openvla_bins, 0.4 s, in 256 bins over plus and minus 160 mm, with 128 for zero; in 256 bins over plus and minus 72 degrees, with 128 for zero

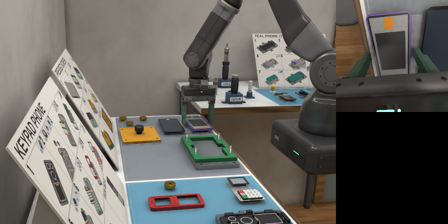R 102 29 1371, -2 96 27, -98 4 -21, 84. Base. Camera 424, 2 -96 -27

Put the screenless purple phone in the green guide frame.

128 128 128 129 127 128 146 128 128 128
